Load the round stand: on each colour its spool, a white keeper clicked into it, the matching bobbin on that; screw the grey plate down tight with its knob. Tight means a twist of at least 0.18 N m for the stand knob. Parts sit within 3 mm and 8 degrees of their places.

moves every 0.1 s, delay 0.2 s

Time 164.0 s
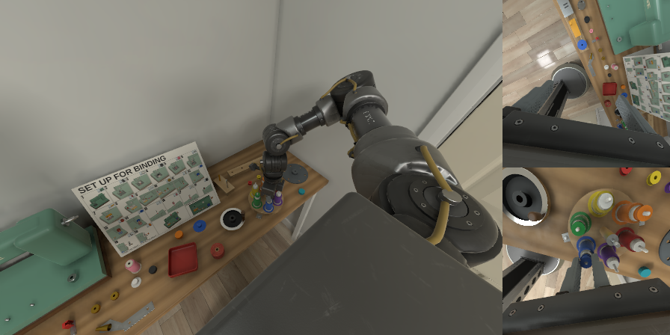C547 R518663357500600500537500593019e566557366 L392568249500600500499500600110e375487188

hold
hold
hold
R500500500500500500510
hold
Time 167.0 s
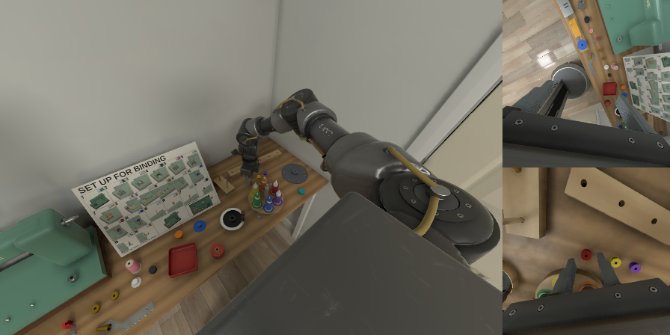C547 R497678395500600500537500593037e535569366 L392568249500600500499500600110e375487188

R500513500
R500515500
R500514500
R500508500
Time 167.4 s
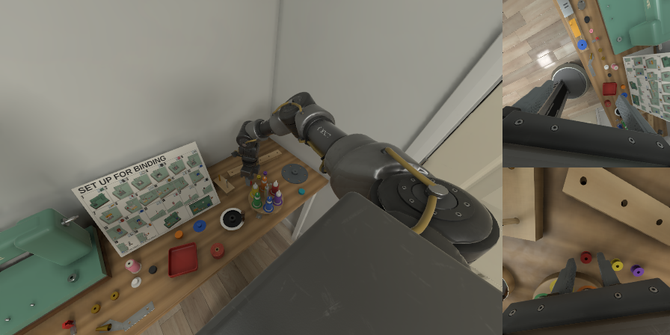C547 R497682395500600500537500593037e534571366 L392568249500600500499500600110e375487188

hold
hold
R500500500500500500472
hold
hold
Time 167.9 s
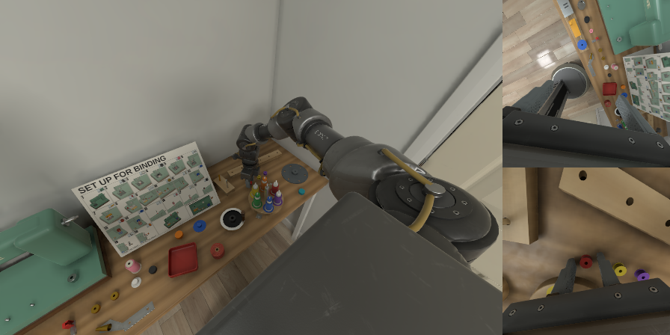C547 R497685395500600500537500593037e533574365 L392568249500600500499500600110e375487188

hold
hold
hold
R500499500
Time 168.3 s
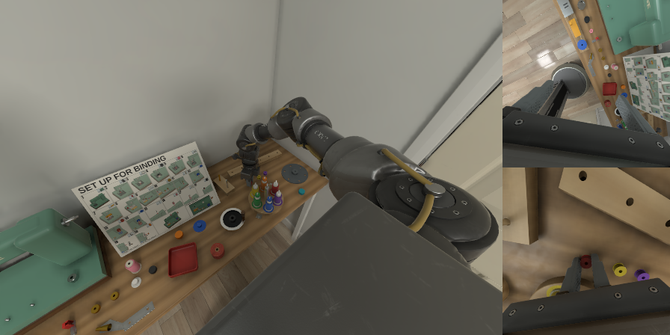C547 R497685395500600500537500593019e533574365 L392568249500600500499500600110e375487188

R500496500
R500491500
R501480499
R502469499
R505457497500499500500
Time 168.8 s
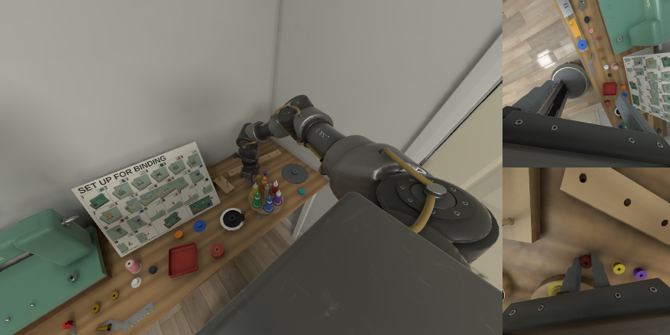C547 R497682395500600500537500593019e533573365 L392568249500600500499500600110e375487188

R510451494500497500500
R518450491500495500500
R526454486499494500500e538464502 Le500501500
R535465481499491500500e544470498
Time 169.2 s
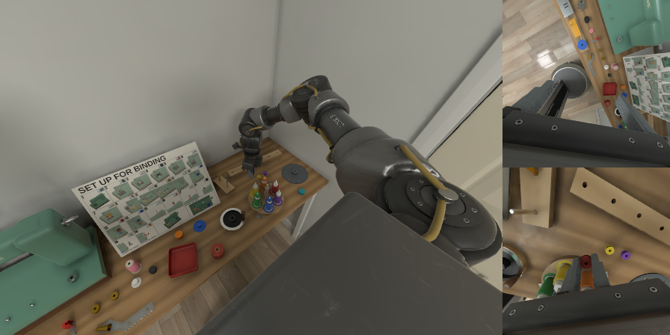C547 R500665393500600501534499594019e542561368 L392568249500600500499500600110e375487188

R542478477499489500500e552484495
R545494476499489500500e553500492
R543506478499489500500
R532513484500492499500
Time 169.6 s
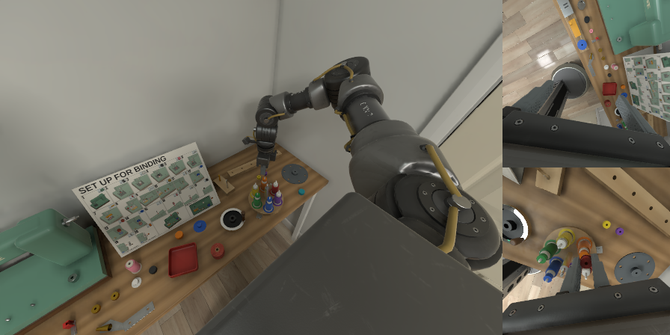C547 R515652385499600501522500598019e560549367 L392568249500600500499500600110e375487189

R519515490500495499500
R508510495
hold
hold
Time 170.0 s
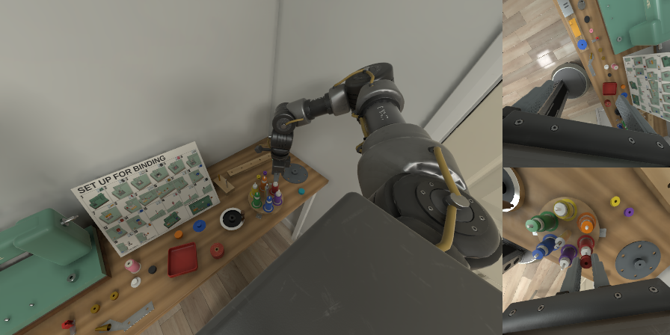C547 R526657379500600500512500599019e573552364 L392567249500600500499500600110e375487188

hold
hold
R500501500
R500503500
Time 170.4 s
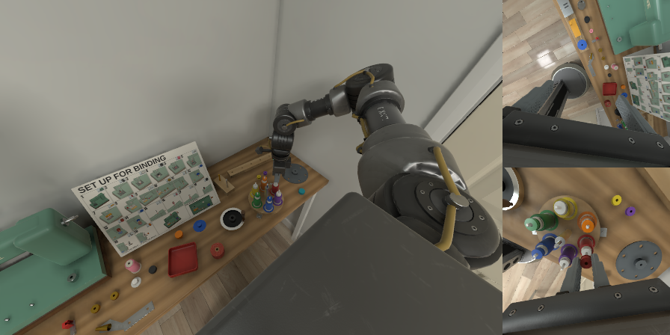C547 R526657379500600500512500599019e574552364 L392567249500600500499500600110e375487188

R500504500e502507499
R500505500e502509499
R500506500e502509499
R500506501e499504500
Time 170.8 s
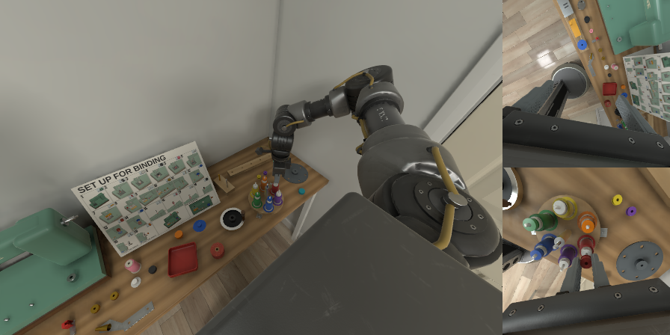C547 R527658379500600500512500599019e574553364 L392567249500600500499500600110e376486188

R500506500
R499505500
R500506500
R500506500
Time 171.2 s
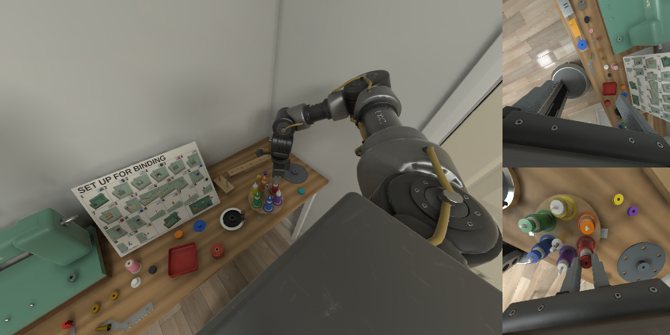C547 R526661379500600500512500599019e574556364 L392567249500600500499500600110e375487188

R500506500
R500506500
R500504500
hold
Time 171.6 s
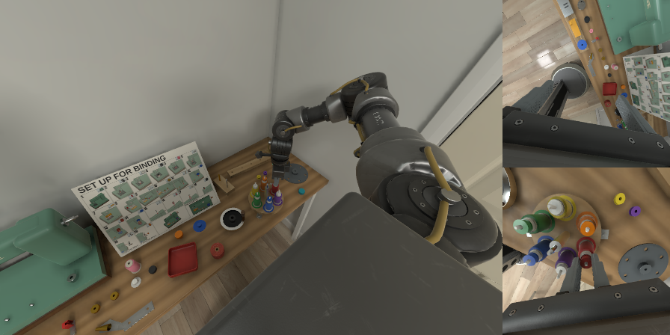C547 R526663379500600500512500599019e573557364 L392567249500600500499500600110e375487188

R500500499
hold
hold
R500500500500500500510
hold
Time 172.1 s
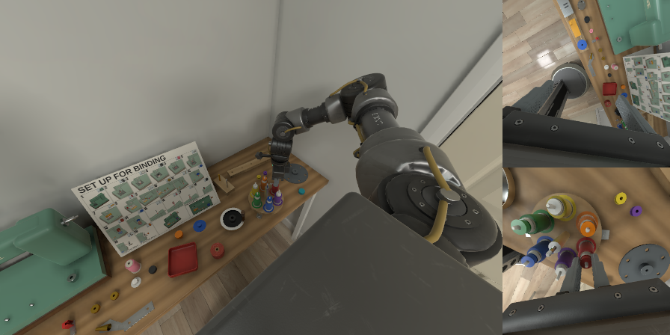C547 R526664379500600500512500599019e573558364 L392567249500600500499500600110e375487188

hold
hold
R500499500
R500493500
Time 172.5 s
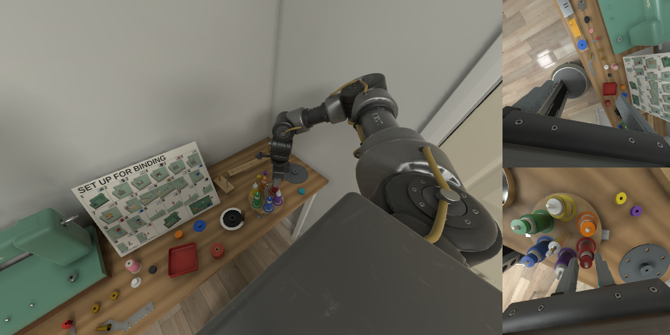C547 R526664379500600500512500599029e573558364 L392567249500600500499500600110e375487188

R500486501500500500508
R499478504500499500500
R497475510500498500500
R493478522500495500500
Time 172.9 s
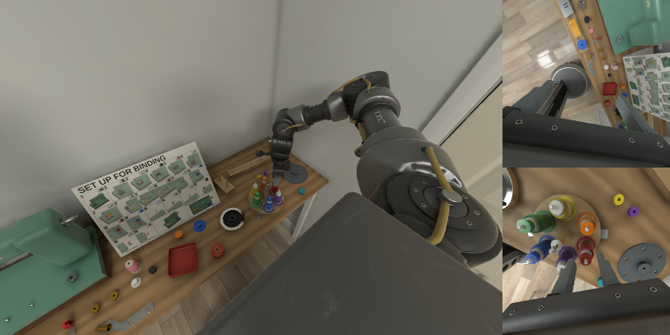C547 R526660379500600500512500599037e574556364 L392567249500600500499500600110e375487188

R490488533500492500500
R488502542500490500500
R487515546500489500500
R488527544500489500500
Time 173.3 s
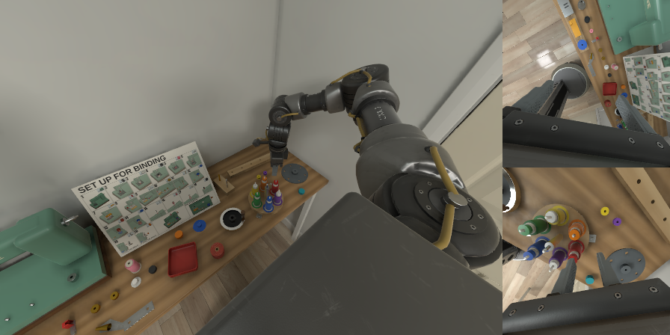C547 R523653390500600500503500600037e571552365 L392567249500600500499500600110e375487189

R488535540500490500500
R491541530500493500500
R494542521501495500500
R498536512
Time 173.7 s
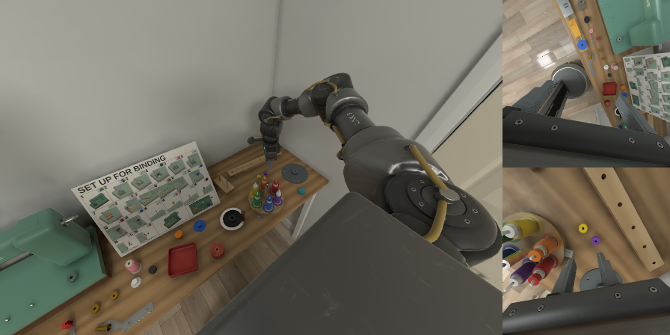C547 R518664406500600499489501599037e554559368 L392567249500600500499500600110e375487188

R499527505
R500514501
hold
hold
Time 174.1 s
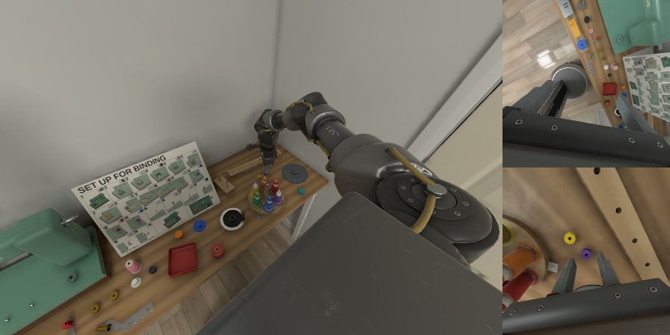C547 R517678411500600499486501599037e542571366 L392567249500600500499500600110e375487188

hold
hold
R500507500
R500514500
R500517500
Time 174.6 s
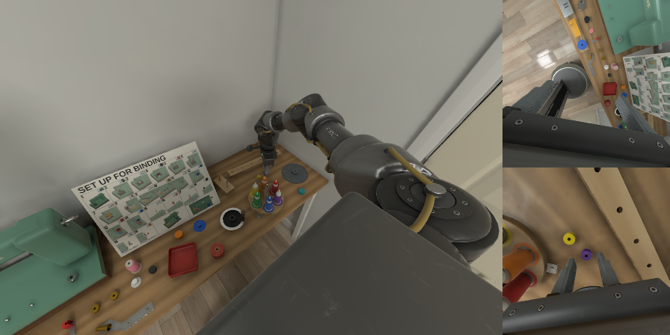C547 R517678411500600500486500599037e542572366 L392567249500600500499500600110e375487188

R500513500
R499508499
R500503500
hold
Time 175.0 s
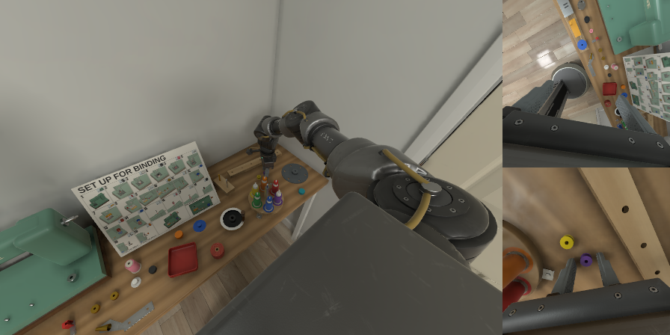C547 R517684411500600500486500599037e539577364 L392567249500600500499500600110e375487188

R501500500500500500473
hold
hold
hold
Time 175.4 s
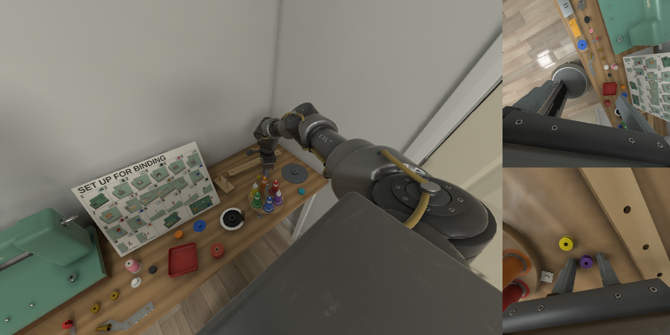C547 R517684411500600500486500599037e538578364 L392567249500600500499500600110e375487188

hold
hold
R500499500
R500496500
R500490500
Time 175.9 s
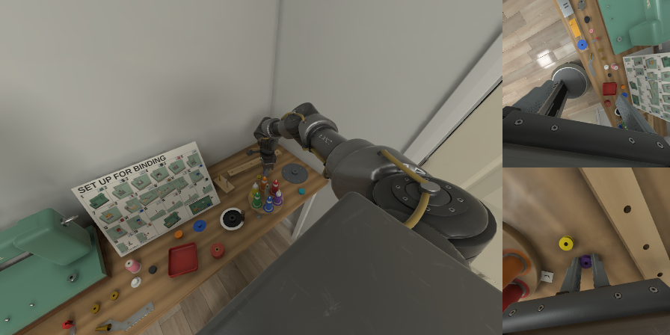C547 R517685411500600500486500599019e538578364 L392567249500600500499500600110e375487188

R500481499
R501471496
R502461489
R504455481
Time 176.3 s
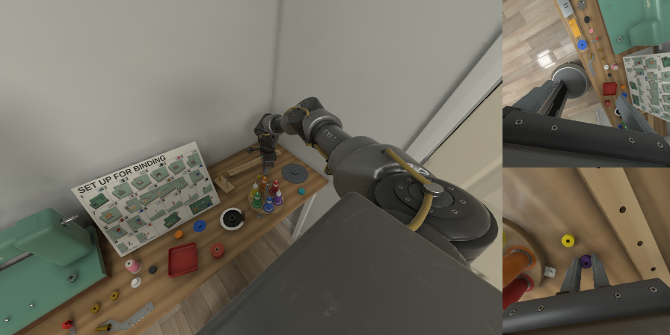C547 R517679411500600500486500599019e541574365 L392567249500600500499500600110e375487188

R507455472e541461502
R509460464e541467499
R511468456e541475496
R512475452e539482493
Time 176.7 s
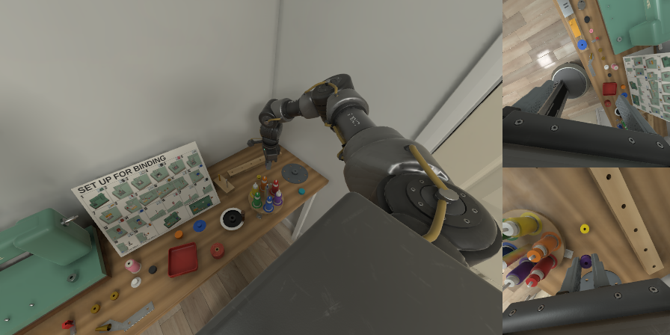C547 R519662402500600501486499599019e555560367 L392568249500600500499500600110e375487188

R513483449
R513490448
R512499449
R511505453
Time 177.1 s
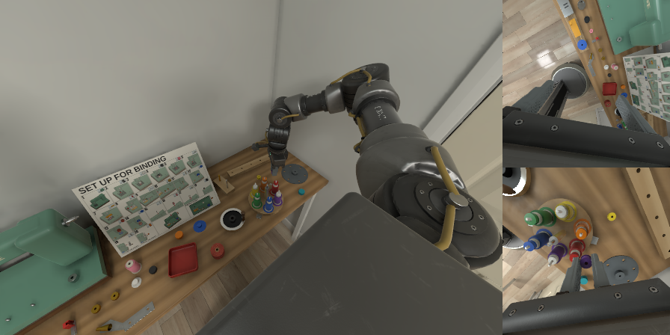C547 R524653383500600501486499599019e571552365 L392568249500600500499500600110e375487189

R508512467
R505514481
R502511493
hold
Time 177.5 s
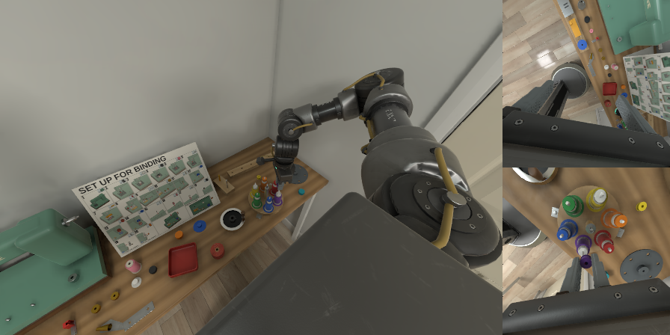C547 R528656367500600500486500599019e579554362 L392568249500600500499500600110e375487189

hold
R500500499
hold
hold
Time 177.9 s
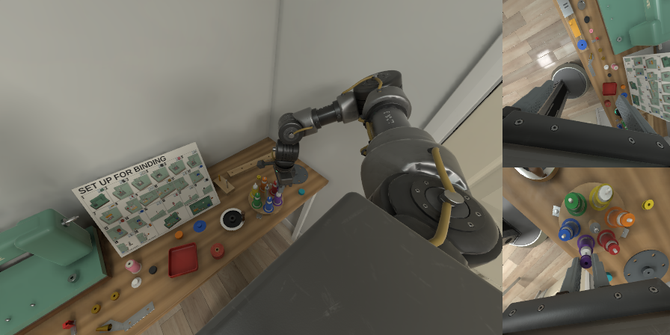C547 R528658366500600500486500599019e579555362 L392568249500600500499500600110e375487188

hold
R500501500
R500503500
R500505500
R500505500
R500505500
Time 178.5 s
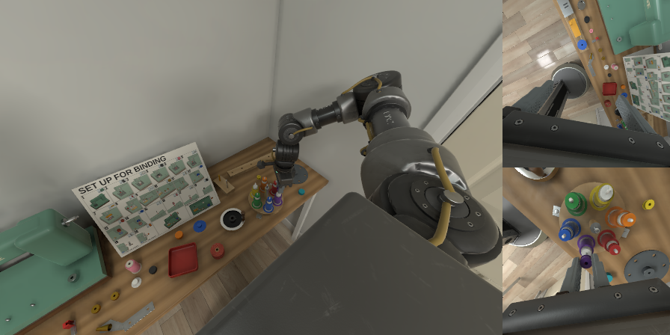C547 R528659366500600500486500599019e579555362 L392568249500600500499500600110e375487189

R500506500
R500506500
R500506500
R500505500
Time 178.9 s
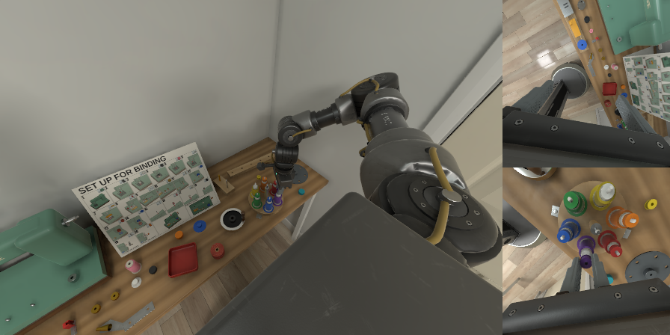C547 R528661366500600500486500599019e578557362 L392568249500600500499500600110e375487189

R500506500
R500506500
R500505500
R500503500
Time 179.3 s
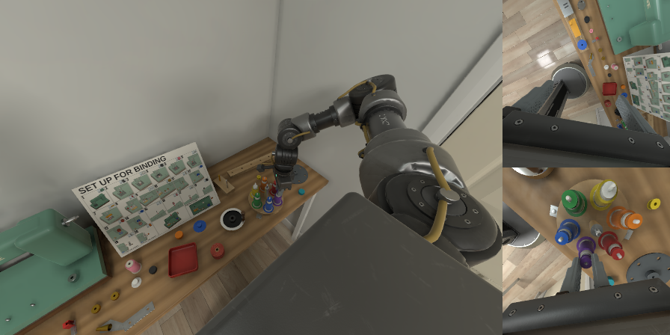C547 R528663366500600500486500599019e578558363 L392568249500600500499500600110e375487189

hold
hold
hold
R500500500500500500510
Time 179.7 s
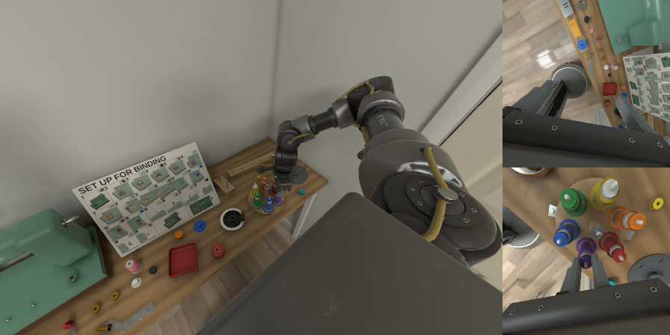C547 R528665366500600500486500599019e577559363 L392568249500600500499500600110e375487189

hold
hold
hold
R500496500
R500490500e502493500
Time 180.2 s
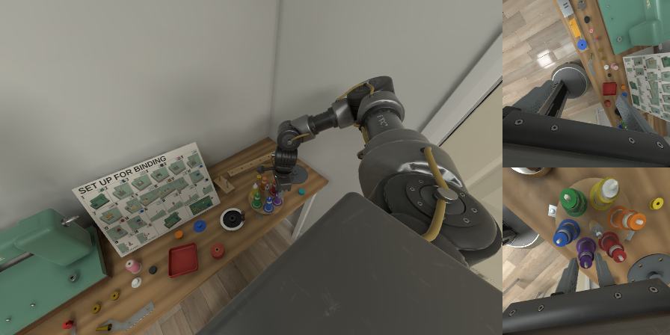C547 R528665366500600500486500599029e577559363 L392568249500600500499500600110e375487189

R498481503500500500508e503488500
R496472507e501483501
R491469517
R485471531
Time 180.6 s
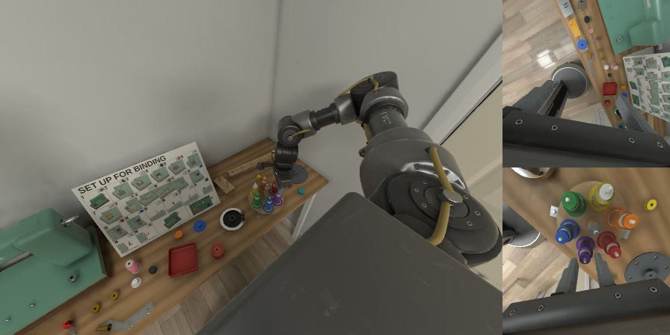C547 R528659366500600500486500599030e578556363 L392568249500600500499500600110e375487188

R478478542
R475489547
R474502549
R476515547
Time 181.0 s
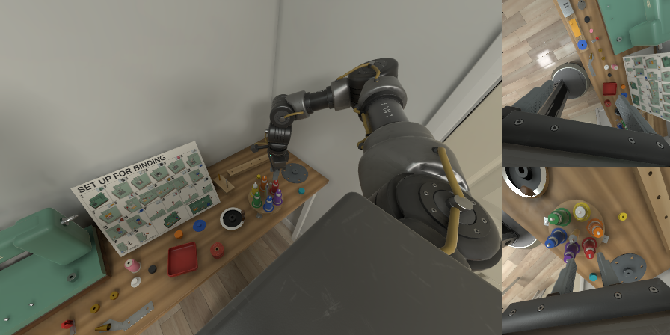C547 R521648380500600500486500599037e573549364 L392567249500600500499500600110e375486188

R479528541
R483540534
R487547525
R492551517
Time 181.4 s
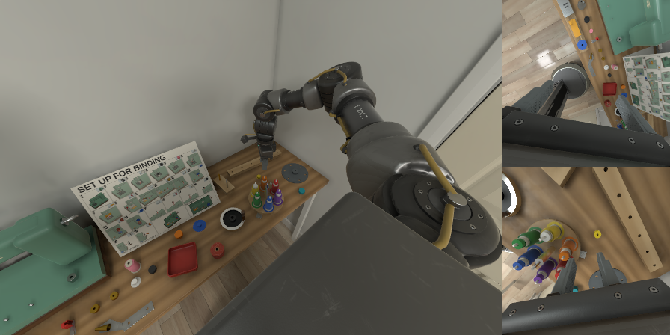C547 R512655398500600499486501599037e557552368 L392567249500600500499500600110e376486188

R496545509
R499535503
R500522500
R501510499
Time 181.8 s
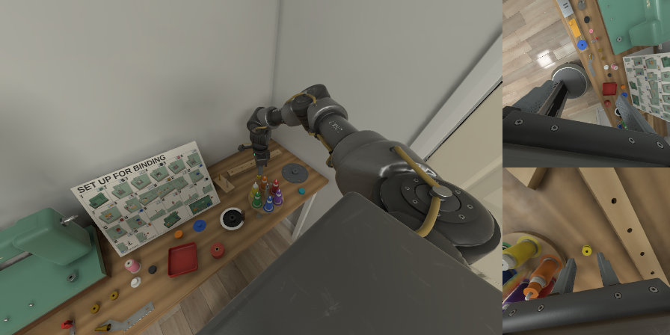C547 R509673404500600499486501599037e543566367 L392567249500600500499500600110e376486188

R501503500
hold
hold
R500507500
R500514500
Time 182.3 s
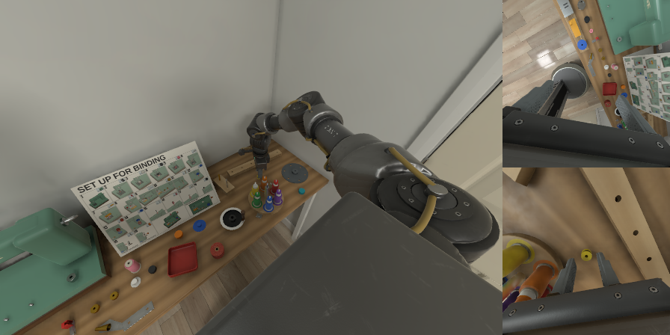C547 R509678404500600500486500599037e540570366 L392567249500600500499500600110e375486188

R500516500
R500513500
R500507500
hold
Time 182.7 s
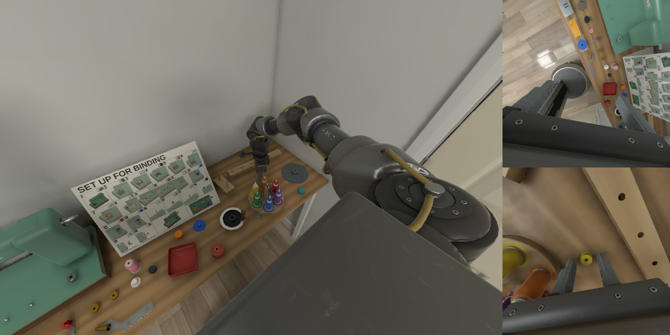C547 R509682404500600500486500599037e538574365 L392567249500600500499500600110e375486188

R500500500
R500500500501499500473
hold
R500500500500500500500
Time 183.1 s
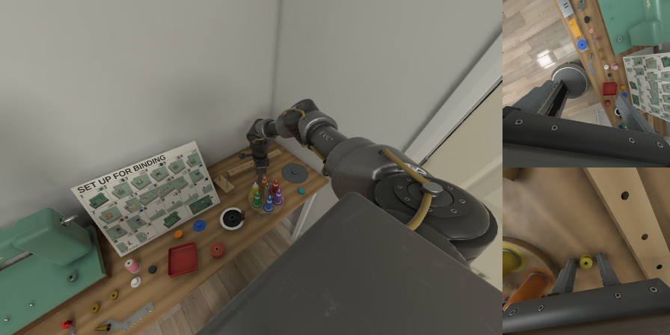C547 R508684404500600500486500599037e538575365 L392567249500600500499500600110e375486188

hold
hold
hold
R500498500
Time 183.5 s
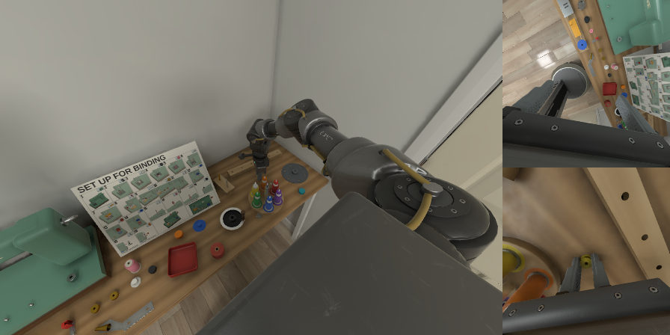C547 R508684404500600500486500599019e538575365 L392567249500600500499500600110e376486188

R500494500
R500486500
R500477499
R500465497500501500500
R499456493500502500500
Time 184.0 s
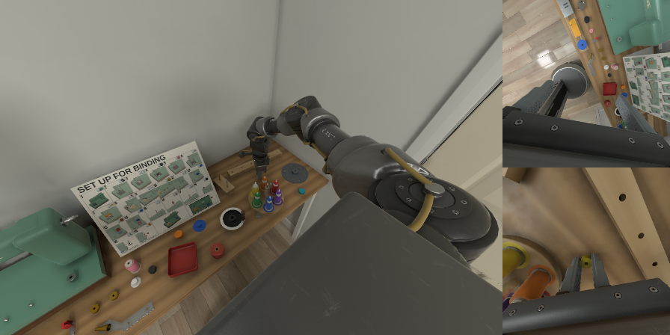C547 R509680404500600500486500599019e539573365 L392567249500600500499500600110e376486188

R498451488500503500500e521462505
R497453481499505500500
R495460472499507500500
R494473463499509500500
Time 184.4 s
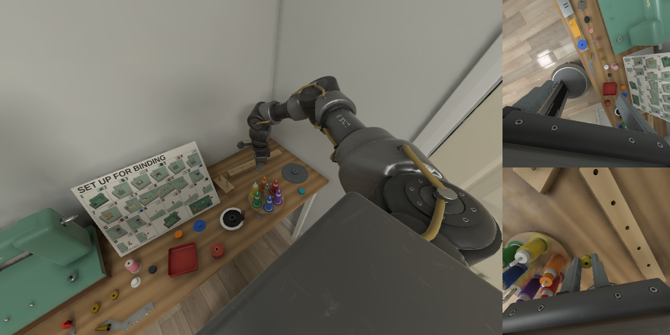C547 R508663401500600501489499599019e547561368 L392567249500600500499500600110e375487188

R492485458500511500500
R492498456499512500500
R492507461499510500500
R494512471499507500500
